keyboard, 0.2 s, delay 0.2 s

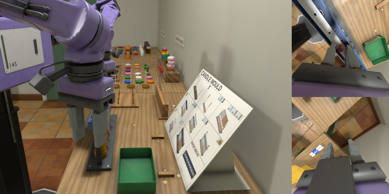R -108 243 413, 0 100 0, 91 0 -41, 42. L -154 298 828, 0 100 -1, 76 0 -65, 28. Base. Camera 498, 1 35 94, 100 -2 0

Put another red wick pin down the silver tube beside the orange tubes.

L> d19 r15 w31
